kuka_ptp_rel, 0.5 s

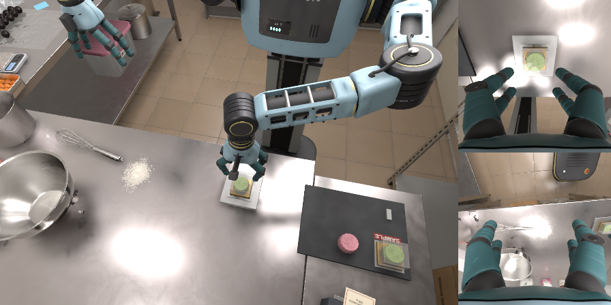R joints 18 116 -4 105 118 -98 -78, 361 -448 1168, 0 0 -100, 0 100 0, 112, tips 19 -66 131, 19 66 131, -19 66 131, -19 -66 131. L joints 93 5 -100 75 -84 81 -16, 480 -42 964, 0 -1 -100, 7 -100 1, 63, tips 19 39 131, 19 -39 131, -19 -40 131, -19 39 131. Torso joints 727. Base. Camera 788 69 1574, -48 -22 -85, -32 95 -7

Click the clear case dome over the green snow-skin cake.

R: PTP_REL {A1 -0.32, A2 -0.04, A3 0.15, A4 -0.20, A5 -0.04, A6 0.05, A7 -0.10}
L: PTP_REL {A1 1.95, A2 2.84, A3 1.14, A4 8.71, A5 0.66, A6 0.88, A7 5.81}
L: GRIP(63.3)
